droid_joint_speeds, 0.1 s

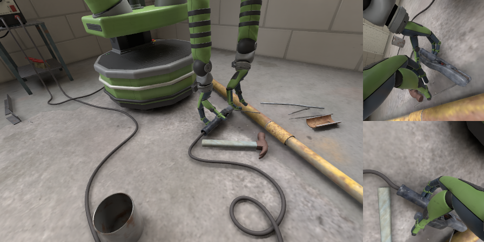R joints -30 96 -25 90 132 6 74, 579 -51 47, 71 7 -70, -69 -5 -72, 79, tips 14 -8 146, 24 86 144, 6 86 143. L joints -1 82 -7 88 -76 -23 -36, 627 67 96, 45 3 -89, 20 97 13, 25, tips 15 -21 147, 23 -61 144, 6 -62 143. Torso joints 24. Camera 950 -550 535, -62 49 -61, 67 73 -9

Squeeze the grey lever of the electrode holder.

[0.00, 0.00, 0.00, 0.00, 0.00, 0.00, 0.00, 0.46, 0.000, 0.000, 0.000, 0.000, 0.000, 0.000, 0.000, 0.000, 0.000, 0.07, 0.16, -0.02, -0.24, -0.22, 0.04, 0.29, 0.79, 0.000, 0.000, 0.000, 0.000, 0.000, 0.000, 0.000, 0.000, 0.000, 0.000]
